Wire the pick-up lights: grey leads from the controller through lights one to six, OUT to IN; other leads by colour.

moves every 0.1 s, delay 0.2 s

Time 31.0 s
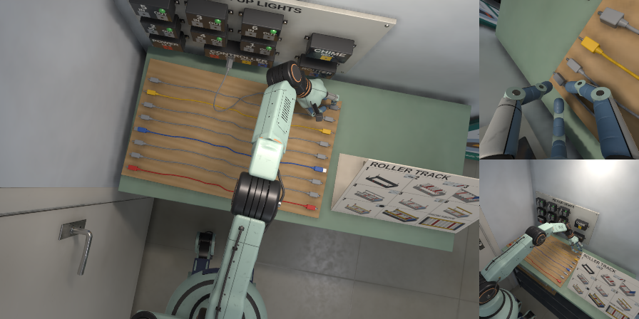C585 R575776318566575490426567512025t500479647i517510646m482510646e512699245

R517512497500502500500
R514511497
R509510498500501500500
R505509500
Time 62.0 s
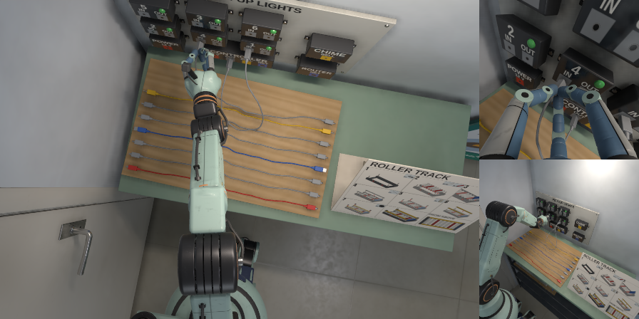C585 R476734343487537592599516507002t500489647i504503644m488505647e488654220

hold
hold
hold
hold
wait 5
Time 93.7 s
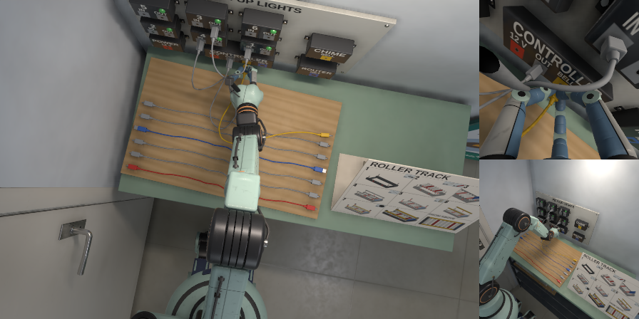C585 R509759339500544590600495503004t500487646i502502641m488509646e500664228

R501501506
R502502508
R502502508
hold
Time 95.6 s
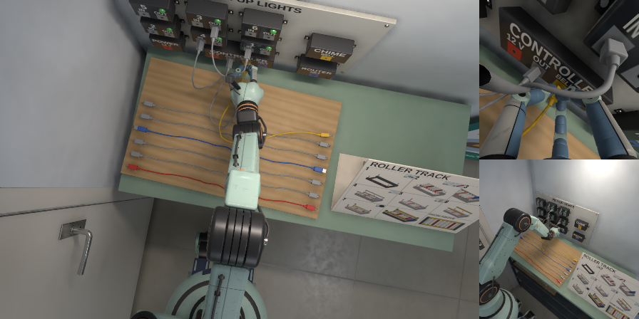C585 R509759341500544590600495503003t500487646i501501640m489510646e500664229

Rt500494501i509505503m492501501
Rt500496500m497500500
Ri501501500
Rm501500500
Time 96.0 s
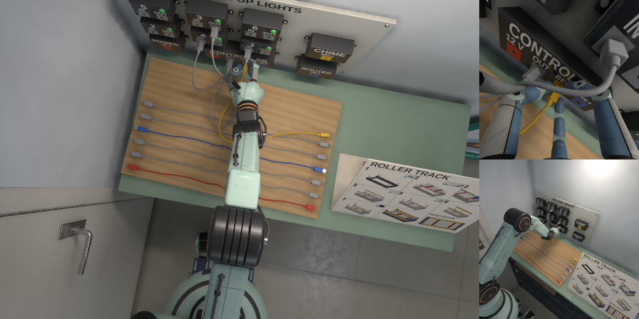C585 R509759341500544590600495503025t500478647i517510646m482511646e500664229

hold
R500500499499499499500t500501500i501500500
R499501496499499498500
R499502493499498497500t500502500
R498502491499497495500
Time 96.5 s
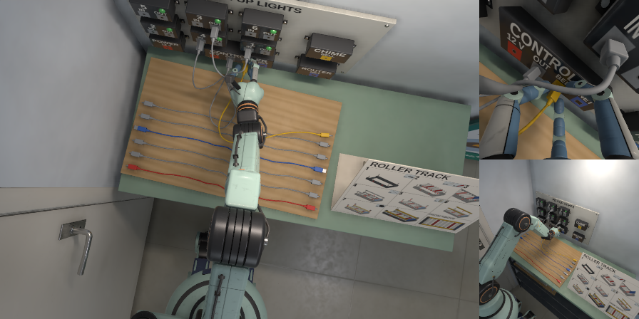C585 R509759341500545589600494503027t500477647i518511646m481511647e500664229

R498502490499497495500
R498502492499497496500
R500502495499498497500
hold
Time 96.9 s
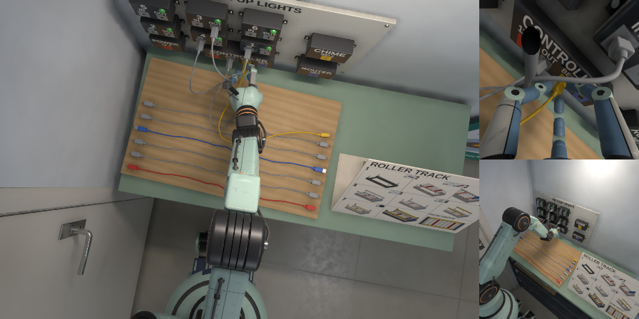C585 R508759337499546589599488507026t500479646i518510646m481511647e500663227

R500500500
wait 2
R499498501499502504500t500505500i496498500m504498500
R499496502497503508500
Rt500505500i496498500m504498500
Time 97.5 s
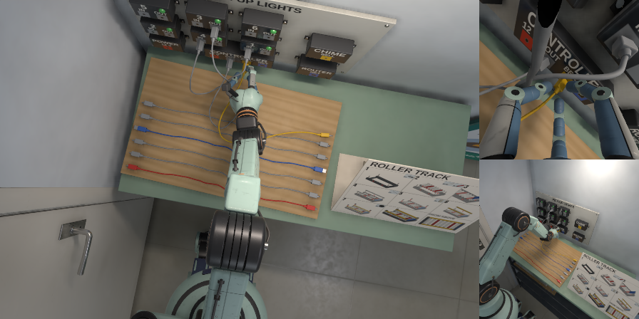C585 R508760336499547588599486509026t500479646i519510646m481511647e500662227

Rt500505500i496498500m504497500
Rt500505500i496498500m504497500
Rt500505500i496498500m504497500
Rt500504500i496497500m505498500
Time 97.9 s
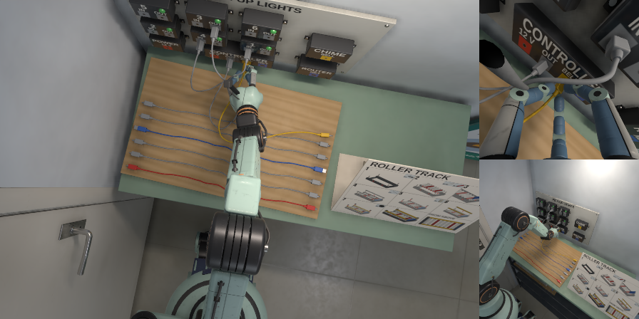C585 R508759337498549587600493506016t500485647i514508647m486508647e500661226

Rt500501499i498499499m503499499
Rt500506497i493496496m508496496
R500500501t500507497i493496496m508495495
hold
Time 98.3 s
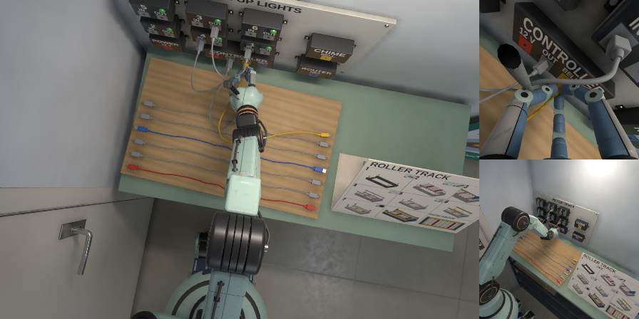C585 R508759336498549587600493506008t500489647i511506647m489506647e500661226

hold
Rt500505498
hold
R500500502500500501500
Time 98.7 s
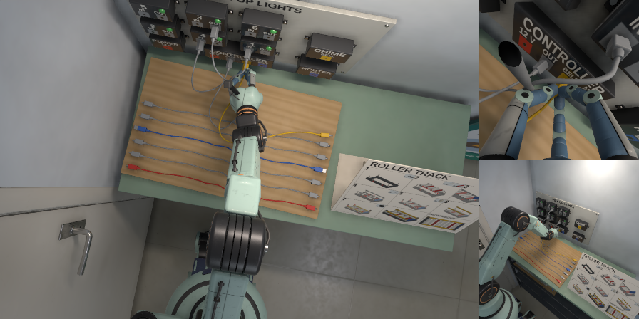C585 R508759336498549587600493506002t500490646i505503644m490506647e500661226

R500501502
R501501503
R501501504
R501500506
R501500507
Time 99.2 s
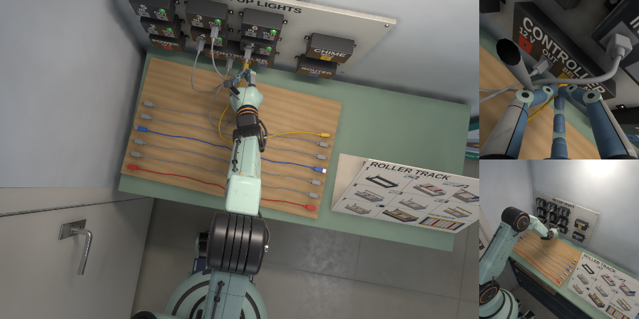C585 R508759336498549587600494506002t500490646i505503644m490506646e500662226

R501500508
R501500509
R501499510
R502499511
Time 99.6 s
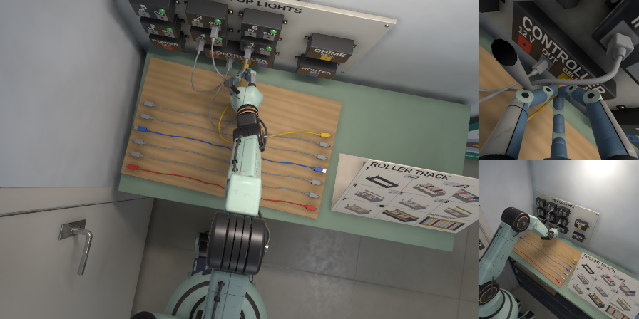C585 R508759337497550587600494507002t500490646i505503644m489505646e500662227

R503500512
R503500513
hold
hold
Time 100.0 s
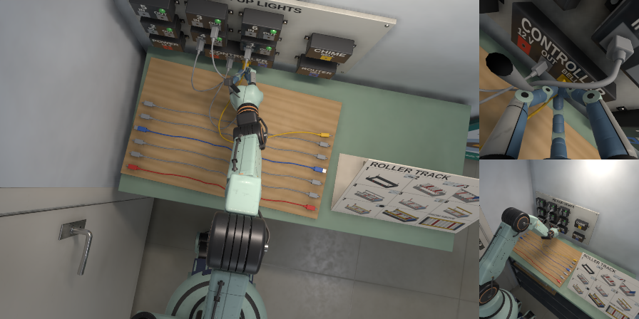C585 R508759338497550587600494507003t500490646i505503643m488505646e500663227

hold
R500500504
R499500499
R499500498
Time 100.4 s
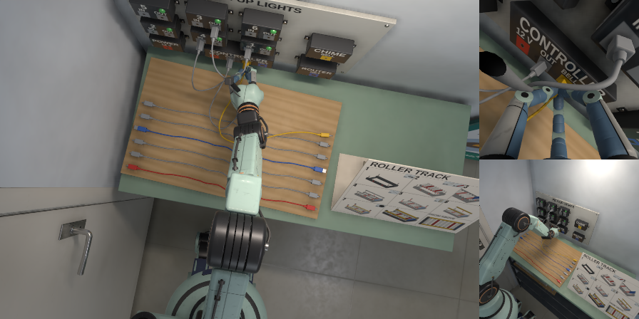C585 R508759338497550587600494507003t500490646i505503644m488505646e501663227

hold
Rt500506497i497498498m509495495
Ri496497498m510494495
hold
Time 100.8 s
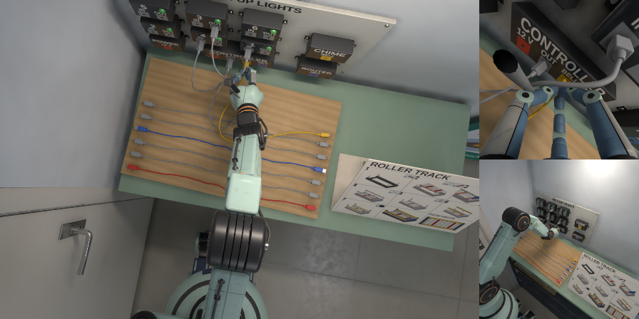C585 R508759338498549587600494506001t500491646i505503644m490506646e500662227

R500500501t500502498i500499499m505496497
Rt500494500i508504502m497501499
R500498498t500489500i513507502m492504500
R500496493t500488501i512507503m491504501
R500493486t500490501m492504501
R500492479t500496501m496502501
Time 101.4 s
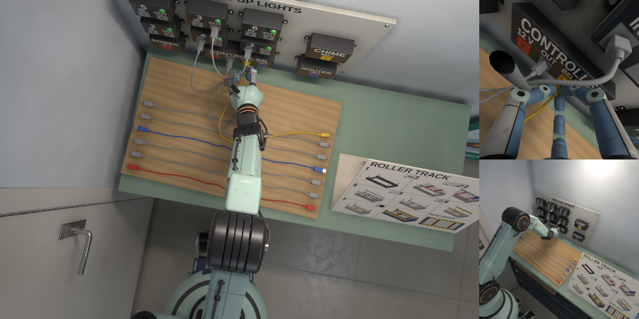C585 R508759337498549587600494506014t500484646i513507645m487508646e500662227

R499490473t500499500
R499491470500501500500t500501500
R506493473499506498500
R516495477498511497500t500501500m501500500
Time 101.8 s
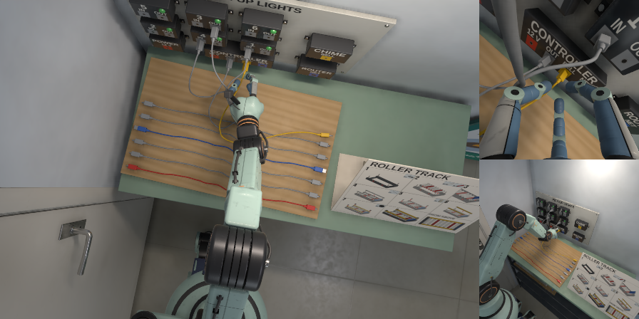C585 R508755327498549587600494506026t500478647i518510647m481511647e500656221

R524495476497514497500
R529495473497516496500
R531495473497517496500
R531496475497518496500
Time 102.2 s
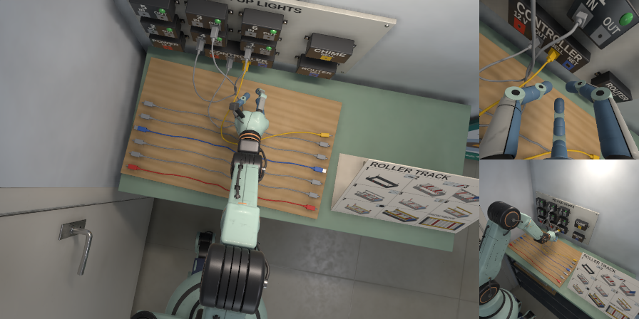C585 R517752316515551585599489489025t500479647i518510647m482511647e498650213

R530497478497518496500
R528497480496518497500
R527499483496517497500
R527500486496518497500
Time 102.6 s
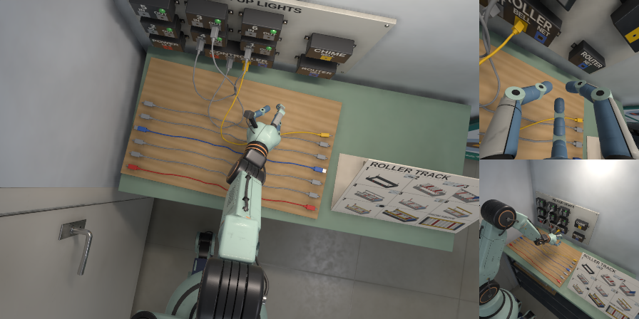C585 R531751305539553576592483465025t500479647i518510647m482511647e498646208

R526501490496518498500
R525501492495518498500
R526503493495518498500
R529505495495518498500
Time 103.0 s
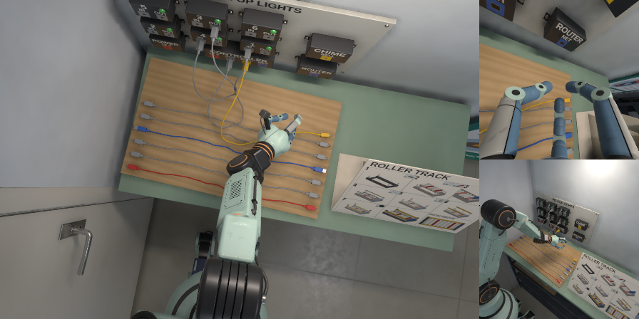C585 R543751298558555560580477444025t500479647i518510647m482511647e497646208

R530508496495517499500
R529511496495517500500
R525516496495518500500
R520522498495518500500
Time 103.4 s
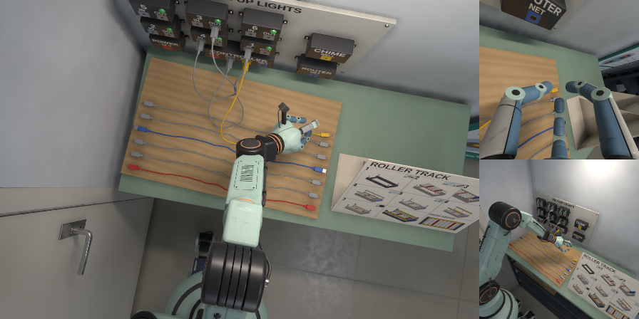C585 R554753296571558541564471429025t500479647i518510647m482511647e499650214

R515528500495517500500
R510532501496516500500
R507530501497515501500
R506526501497513501500
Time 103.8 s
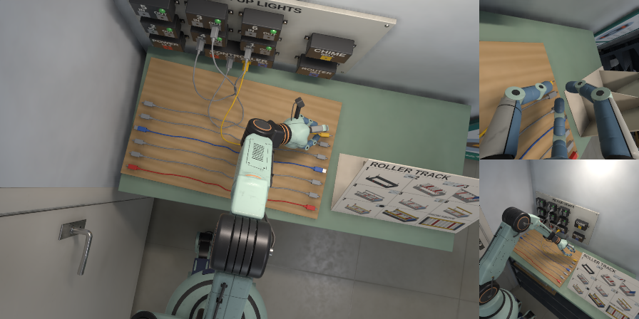C585 R564764294579560513541464416025t500479647i518510647m482511647e502661225

R505521500497510501500
R503516500498507501500
R501508501499504500500
hold
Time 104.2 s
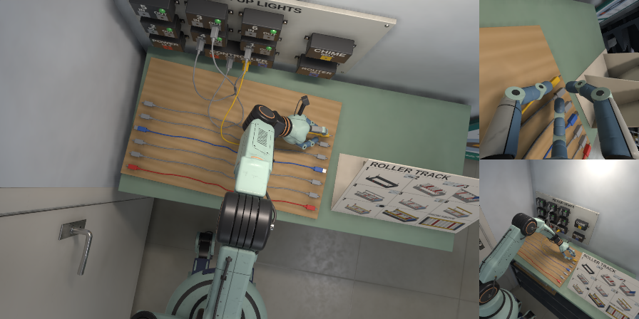C585 R567774293579561497527461412025t500479647i518510647m482511647e504673235

R500500500
hold
R501501500
R503508501
R505514501501501500500
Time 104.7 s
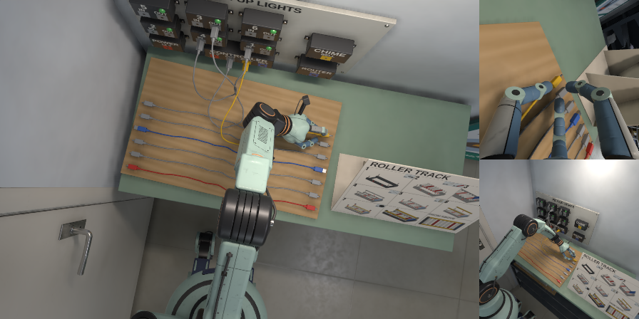C585 R567776293579561494524460411025t500479647i518510647m482511647e505676237

R504514501
R502511500
R500505498
R500502496
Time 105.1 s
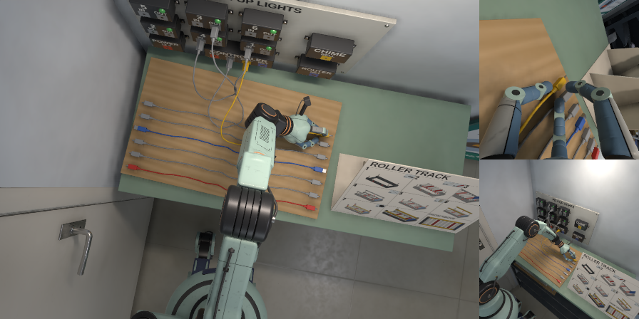C585 R568781294579561494523461411025t500479647i518510647m482511647e506679238

R500501494m498500500
R500501494
R500501498m496501501
R501501502
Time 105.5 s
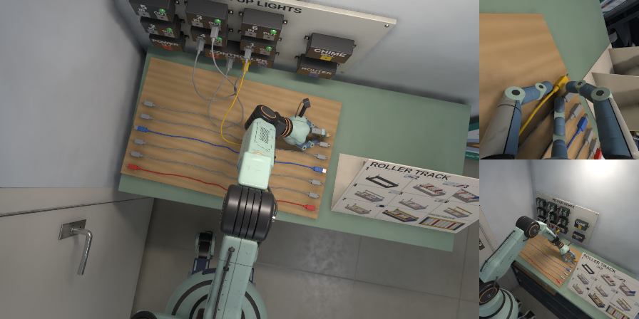C585 R568782293579561494523461411023t500479647i518510647m484509646e506679238

R502501503m495502502
R504500503
R506500502m495501502
R508501501
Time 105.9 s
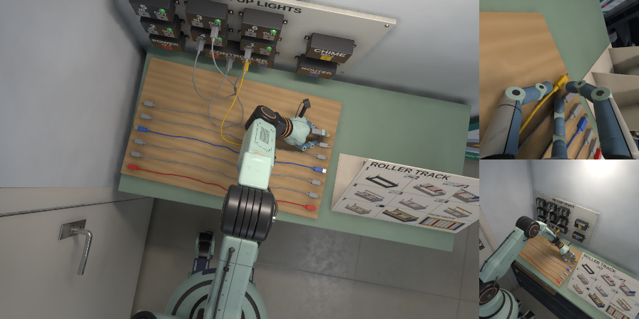C585 R568782293579561494523461411024t500480646i518510647m483510646e506679238

R511502500
R514502499
R513503498
R509504498500499500500
